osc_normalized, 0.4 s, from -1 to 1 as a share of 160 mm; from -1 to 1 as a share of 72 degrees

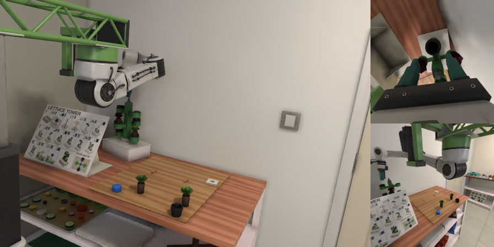R 888 301 340, 4 17 -99, 96 -27 0, 61. Base. Camera -458 -707 570, 89 40 -21, 43 -90 10

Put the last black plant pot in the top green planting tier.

[-0.299, -0.435, 0.238, 0.004, -0.006, -0.019, -0.30, 0.000, 0.000, 0.000]
